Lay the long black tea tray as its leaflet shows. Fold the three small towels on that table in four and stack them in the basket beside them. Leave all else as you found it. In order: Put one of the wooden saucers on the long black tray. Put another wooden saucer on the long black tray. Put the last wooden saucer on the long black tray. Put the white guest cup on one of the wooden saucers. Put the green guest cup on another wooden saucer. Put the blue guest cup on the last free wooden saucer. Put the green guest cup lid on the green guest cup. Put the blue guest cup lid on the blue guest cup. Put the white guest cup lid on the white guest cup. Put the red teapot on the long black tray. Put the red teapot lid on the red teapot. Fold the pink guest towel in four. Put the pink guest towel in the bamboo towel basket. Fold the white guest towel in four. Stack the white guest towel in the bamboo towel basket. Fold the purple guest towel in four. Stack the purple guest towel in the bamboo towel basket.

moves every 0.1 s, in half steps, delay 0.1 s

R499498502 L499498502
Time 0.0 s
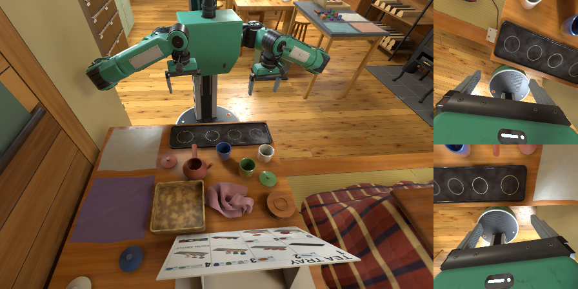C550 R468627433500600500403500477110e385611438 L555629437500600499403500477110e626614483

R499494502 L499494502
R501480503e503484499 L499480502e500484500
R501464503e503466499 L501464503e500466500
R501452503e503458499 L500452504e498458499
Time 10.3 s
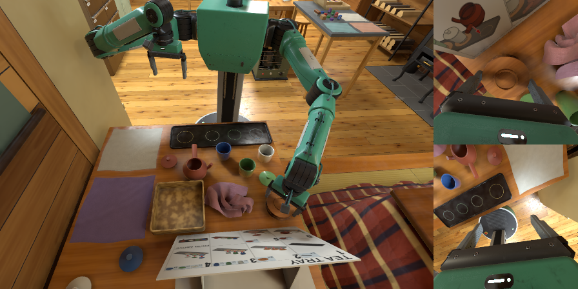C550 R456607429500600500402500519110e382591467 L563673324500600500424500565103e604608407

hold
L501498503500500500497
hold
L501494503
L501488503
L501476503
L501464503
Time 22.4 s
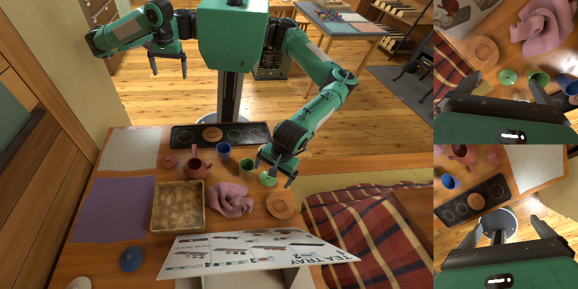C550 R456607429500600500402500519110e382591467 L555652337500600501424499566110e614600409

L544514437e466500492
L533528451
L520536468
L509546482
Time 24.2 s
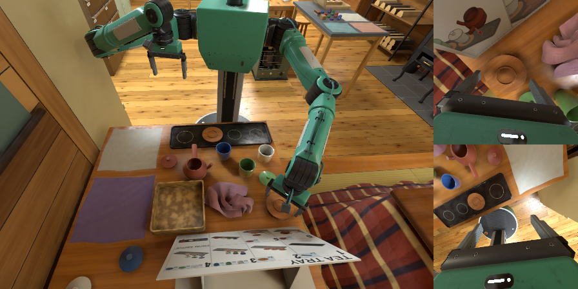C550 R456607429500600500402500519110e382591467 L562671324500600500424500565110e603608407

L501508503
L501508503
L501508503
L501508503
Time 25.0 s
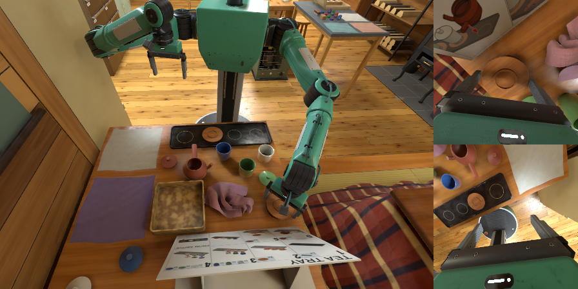C550 R456607429500600500402500519110e382591467 L563676324500600500424500565110e603610407

L501500503
hold
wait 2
L499498502498500499497
hold
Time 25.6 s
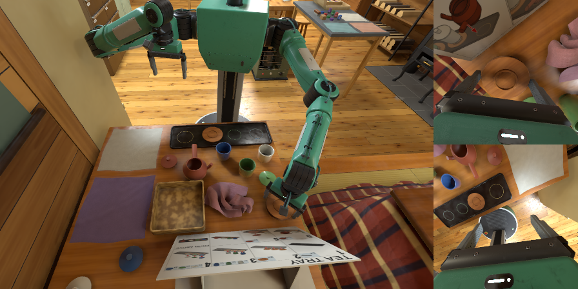C550 R456607429500600500402500519110e382591467 L563676323500600500424500565110e603610407

hold
L503498504500500500497
hold
L501498503500500500497
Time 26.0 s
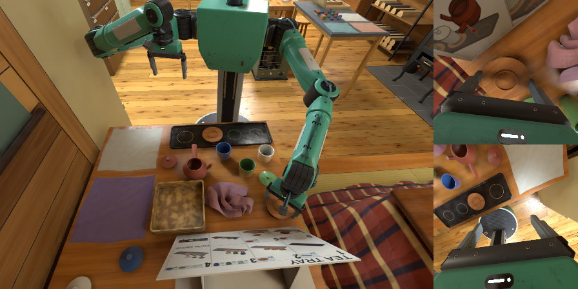C550 R456607429500600500402500519110e382591467 L563676324500600500424501565104e603610407

hold
L499496502499500502497
hold
L501498503500500500497
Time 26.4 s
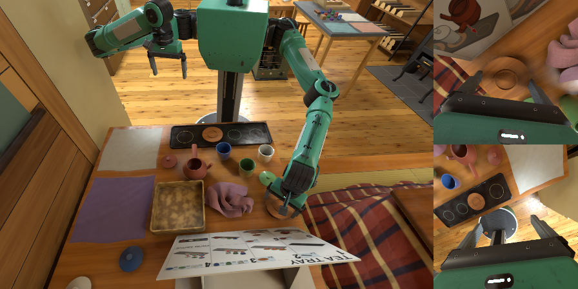C550 R456607429500600500402500519110e382591467 L562676323500600499424500565103e603610407

L501498503500500500497
L501498503500500500497
hold
L501498503500500500497
hold
L501494503
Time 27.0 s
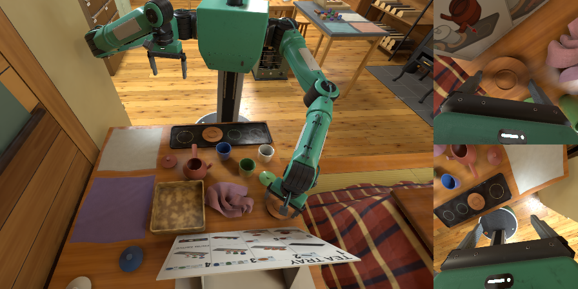C550 R456607429500600500402500519110e382591467 L562676323500600500424500565103e603611407

L501488503
L501476503
L501464503e499482497
L499456502e496472494
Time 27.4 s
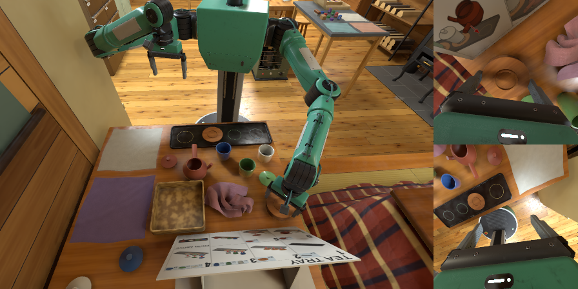C550 R456607429500600500402500519110e382591467 L563672324500600500424500565103e604608407

L499452502e497476496
L501452503
L501452503
L499454506
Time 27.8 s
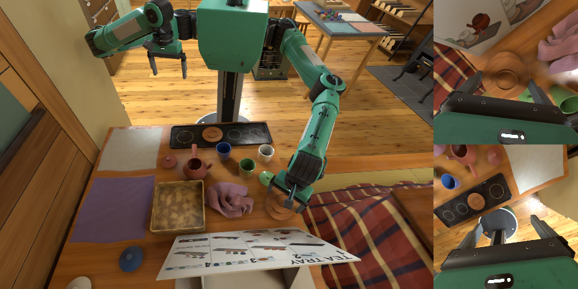C550 R456607429500600500402500519110e382591467 L562662324500600500424500566103e606603407

L497454510
L496456518
L490456529
L485464544
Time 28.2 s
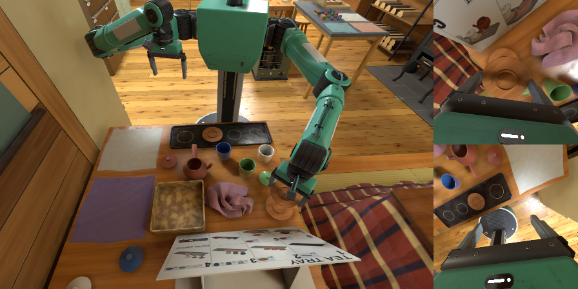C550 R456607429500600500402500519110e382591467 L561653327500600499424500565103e609600407

L479474561e534492508
L475488573e539498512
L474494576e534506512
L474500576e525508508
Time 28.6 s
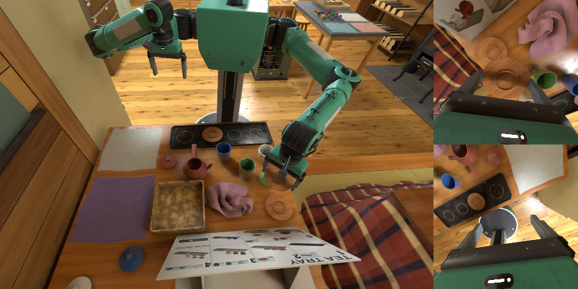C550 R456607429500600500402500519110e381590467 L556650341500600499424501566103e619599410

L472500575e522506509
L472498575
L474498576
L473500578
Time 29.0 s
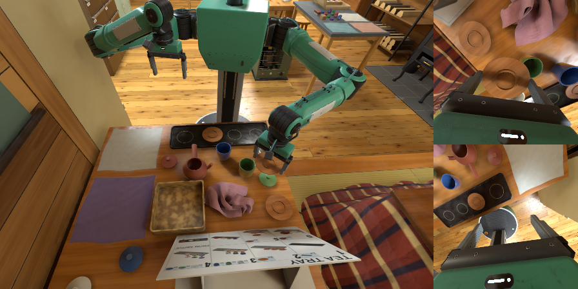C550 R456607429500600500402500519110e382591467 L550650357500600499424501565103e625600413

L474500576
L472500575
L472500575e502502501
L474500576
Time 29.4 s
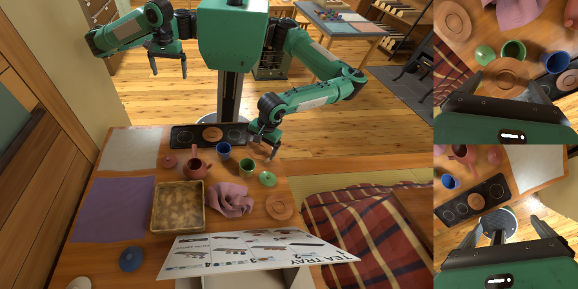C550 R456607429500600500402500519110e382591467 L543650374500600499424500565103e627601414

L474498576
L474498576
L472498575
L474500576
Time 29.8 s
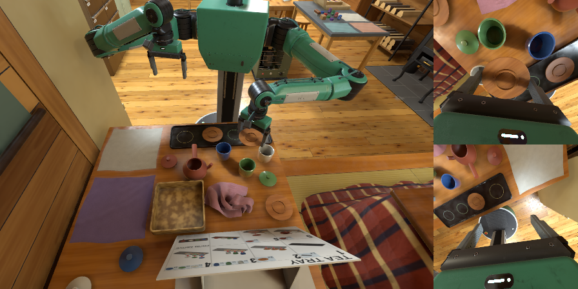C550 R456607429500600500402500519110e382591467 L537650390500600499424500565103e627602414

L474500576
L474500576e479502492
L472502575e476500490
L475510570
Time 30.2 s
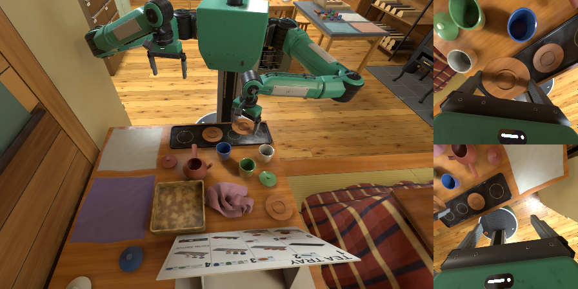C550 R456607429500600500402500519110e382591467 L531651406500600499424500565103e623603412

L480524564
L484536550
L490544535
L494550522
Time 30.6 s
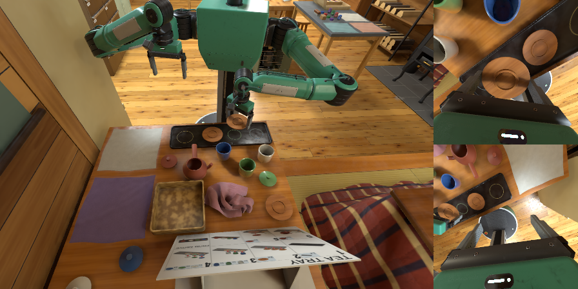C550 R456607429500600500402500519110e382591467 L527659417500600500424500565103e619608412

L498552513
L501550507
L501546507
L500536504500498500500
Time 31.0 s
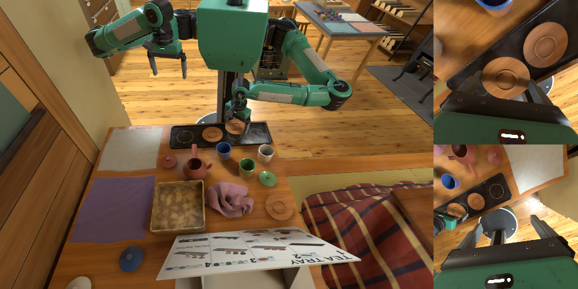C550 R456607429500600500402500519110e382591467 L527670419500600500424500565103e619615413

L500522504
L501510503500500500500
hold
hold
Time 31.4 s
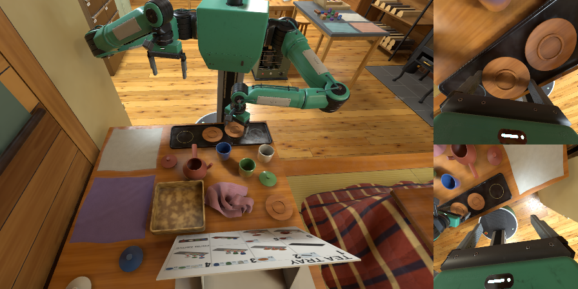C550 R456607429500600500402500519110e382591467 L527673419500600500424500565103e619616413

hold
L500500500
L500504500
L501508503
L501508503
L501508503
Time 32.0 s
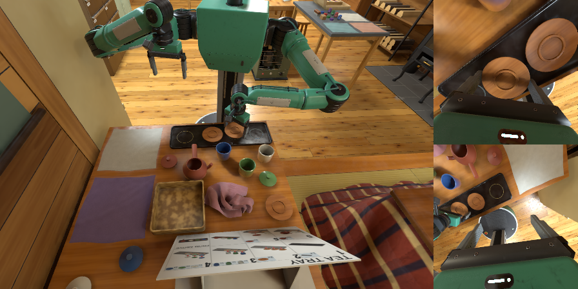C550 R456607429500600500402500519110e382591467 L527675419500600500424500565103e619617414

L501510503
L502510501
L502508501
L501506503
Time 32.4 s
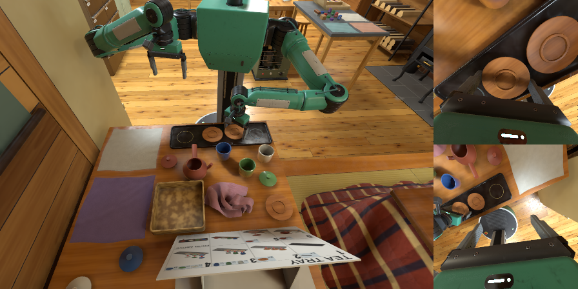C550 R456607429500600500402500519110e382591467 L527677419500600500424500565103e619619414

L501504503
L502502501
L502502501
L500502500
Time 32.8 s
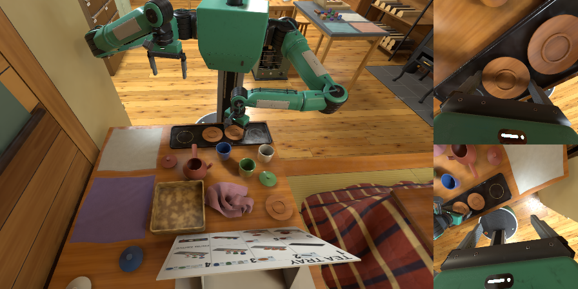C550 R456607429500600500402500519110e382591467 L527678419500600500424500565103e619619414

L499502502
L501502503
hold
L502502501
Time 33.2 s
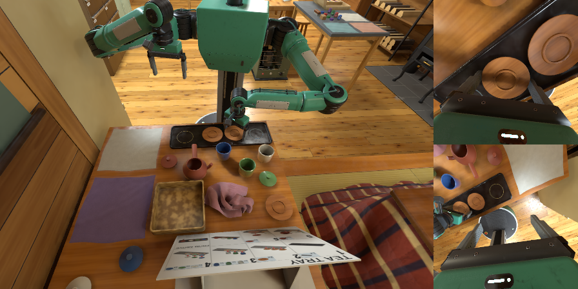C550 R456607429500600500402500519110e382591467 L527679419500600500424500565103e619619414

hold
L502498501
hold
hold
L499498502
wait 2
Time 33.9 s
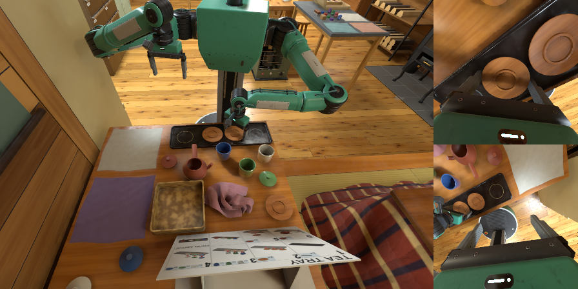C550 R456607429500600500402500519110e382591467 L527679419500600500424500565103e619620414

L501498503500500500508
hold
hold
hold
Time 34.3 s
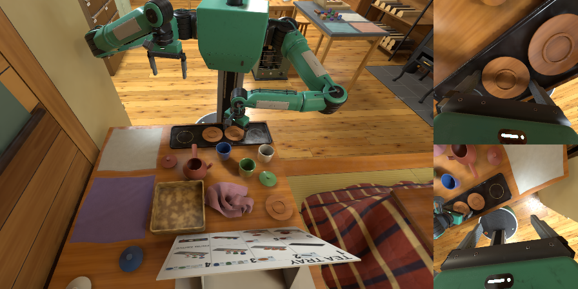C550 R456607429500600500402500519110e382591467 L527679419500600500424500565110e619620414

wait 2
L500492500
L502482501
L502466501
L502454501
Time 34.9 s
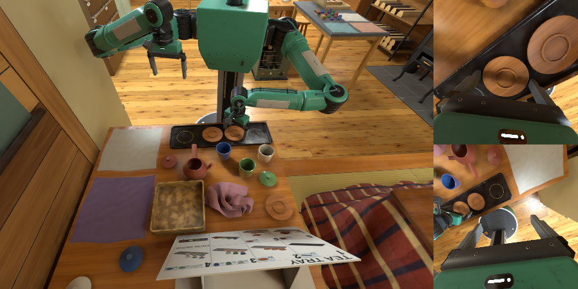C550 R456607429500600500402500519110e382591467 L527675419500600500424500565110e619618414

L500446500
L500444500
L501444498
L505446494
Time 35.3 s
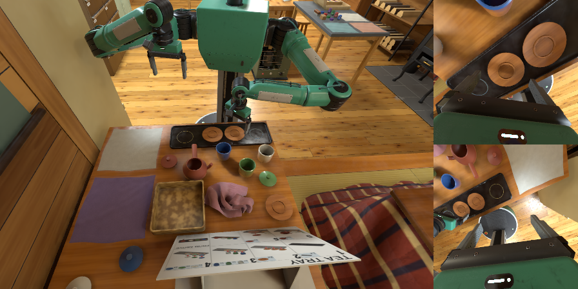C550 R456607429500600500402500519110e382591467 L527664419500600500424500565110e619612412

L510448480
L514452467
L519462447
L527476431e526476506
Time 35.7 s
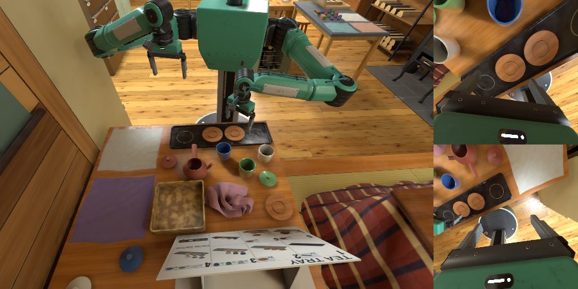C550 R456607429500600500402500519110e382591467 L530654411500600500424500565110e622607412

L532488422
L531494419
L532498417
L531498419
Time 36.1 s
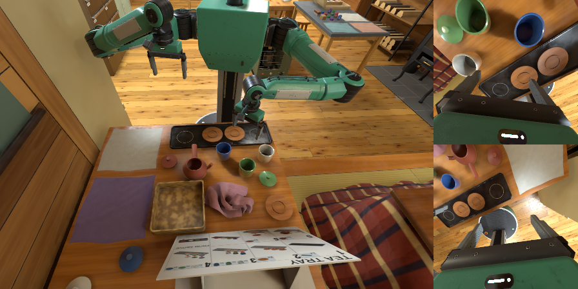C550 R456607429500600500402500519110e382591467 L537652393500600501424500565110e626604414

L531498419
L531496419
L532496420
L532498420e495492497
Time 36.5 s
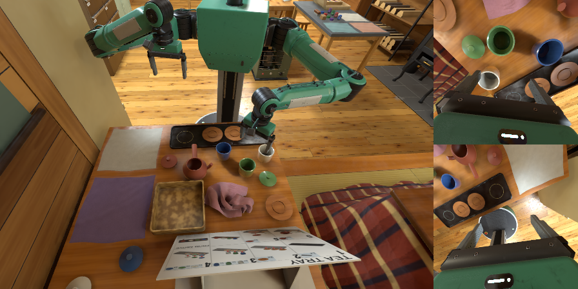C550 R456607429500600500402500519110e382591467 L544652375500600501424500565110e627603414

L531498419e491492496
L531498419e486494493
L531500419e480494490
L531498419
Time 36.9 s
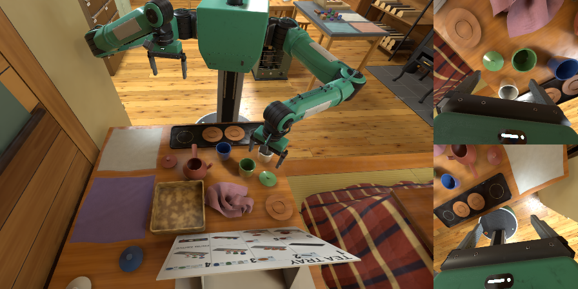C550 R456607429500600500402500519110e381591467 L551652357500600501424499565110e625601413

L530496421
L528496420
L528500420
L530504421
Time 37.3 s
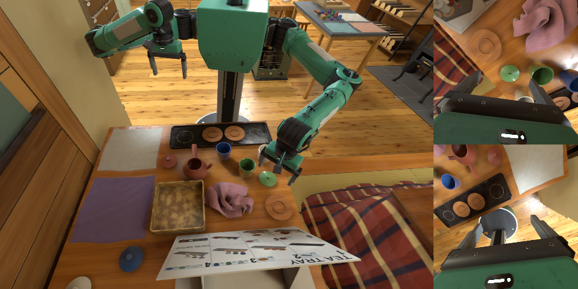C550 R456607429500600500402500519110e382591467 L557651339500600501424499565110e617600410

L525516430
L518530444
L511544463
L506550478
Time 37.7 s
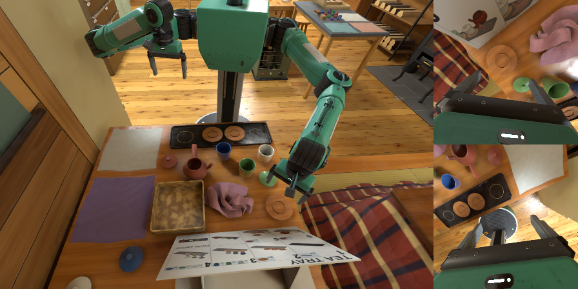C550 R456607429500600500402500519110e382591467 L562658326500600501424499565110e608602407

L503552488
L500550496e479518498
L501546498
L501538498
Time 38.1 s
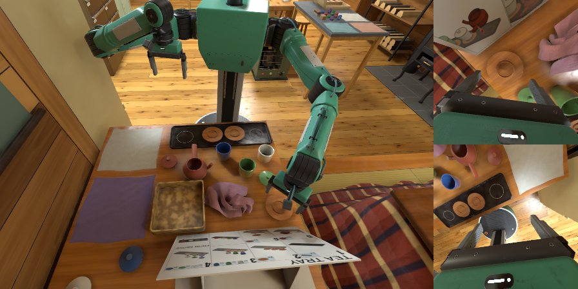C550 R456607429500600500402500519110e382591467 L563669324500600500424500565110e604606407

L498528499
L500518500
hold
hold
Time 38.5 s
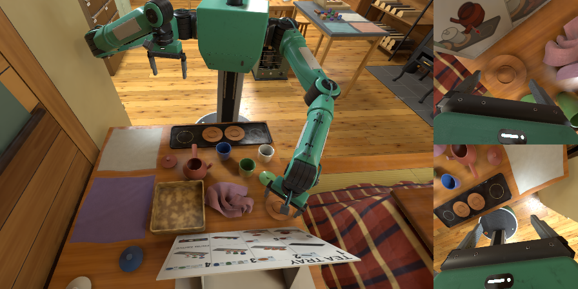C550 R456607429500600500402500519110e381591467 L563674323500600500424500565110e603609407

hold
L501500503
L501502503
L501506503
L501508503
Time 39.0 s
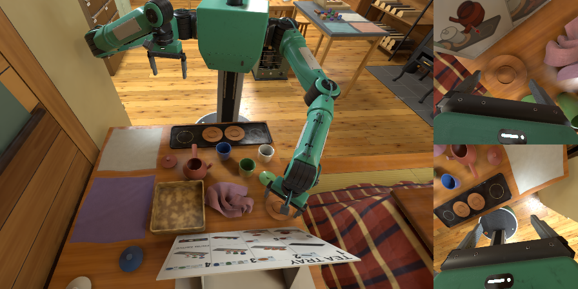C550 R456607429500600500402500519110e381591467 L563674323500600500424500565110e603609407

L501508503
L501508503
L500508504
L498508504
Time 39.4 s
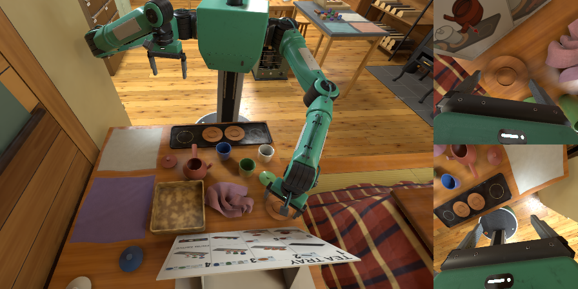C550 R456607429500600500402500519110e381591467 L563677323500600500424500565110e602610407

L501508503
L501508503
L501506503
L499502502499502502500
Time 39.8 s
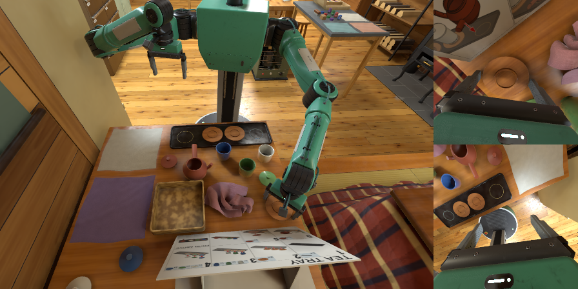C550 R456607429500600500402500519110e381591467 L563679323500600500424500565110e602611407

L499502502
L501502503
hold
L501500503
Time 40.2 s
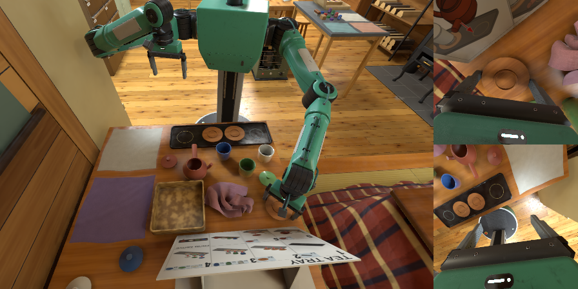C550 R456607429500600500402500519110e381591467 L563680323500600500425500566110e602612407

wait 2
L501500503500500500497
hold
L501500503500500500497
hold
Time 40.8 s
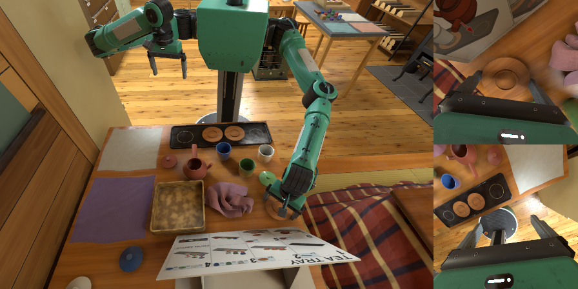C550 R456607429500600500402500519110e382591467 L563680323500600499424500566104e602612407

L501500503500500500497
hold
L501500503500500500497
L501500503500500500497
L501500503500500500497
L501500503500500500497
L501500503500500500497
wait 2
L501492503500500500497
L501484503
